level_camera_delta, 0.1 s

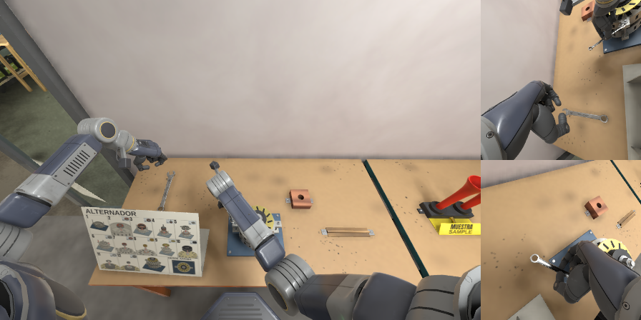R -57 718 353, -42 90 -6, 83 41 38, 1, tips 17 35 107, 19 55 109, 6 45 62, -10 43 56, -22 42 50. L -327 565 436, -25 97 -1, -79 -21 -58, 8, tips 18 -31 106, 18 -64 108, 6 -44 74, -10 -41 66, -22 -39 60. Base. Head 0 50. Camera 838, 0 77 64, 100 0 0

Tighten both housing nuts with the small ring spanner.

R494496506500499501499t501506497i500497499m500500500r500500500l500500500 L500500500t500500500i500500500m500500500r500500500l500500500 B500500500
